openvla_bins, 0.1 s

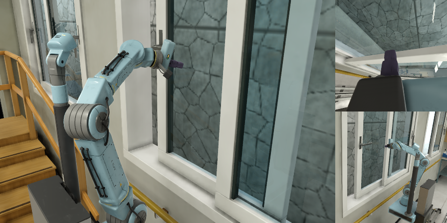R 46 -179 1080, 87 10 49, 31 -88 -37, 0. Base. Camera 1745, 0 -95 -32

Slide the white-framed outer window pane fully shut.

127 119 126 127 124 114 1 128 128 128
